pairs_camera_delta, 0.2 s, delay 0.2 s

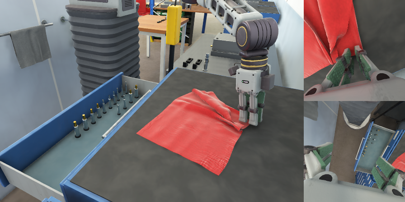R -387 -531 736, -1 85 53, 91 23 -35, 112. L 290 44 597, 13 92 38, 76 -33 55, 14. Camera 565, 1 -85 -52

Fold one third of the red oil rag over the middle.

R: position x=+0 y=+0 z=+0 rotation rx=-0.1 ry=+0.0 rz=+0.0 | L: position x=+16 y=-11 z=+27 rotation rx=-0.4 ry=-6.6 rz=-4.0
